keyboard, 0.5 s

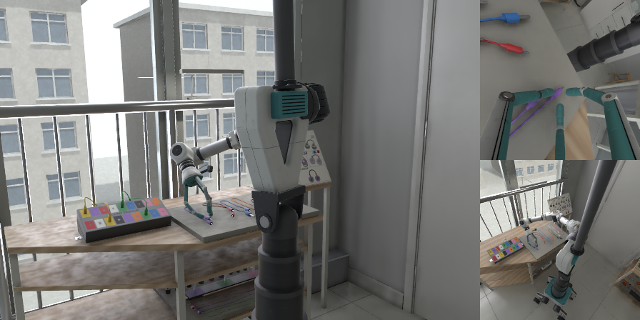R -131 475 1461, 39 69 -61, -54 -36 -76, 27, tips 0 -20 200, 17 10 200, -17 10 200. Base. Camera 533, 0 18 98, 100 1 0

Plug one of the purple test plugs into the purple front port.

> d7 f12 s11 e8
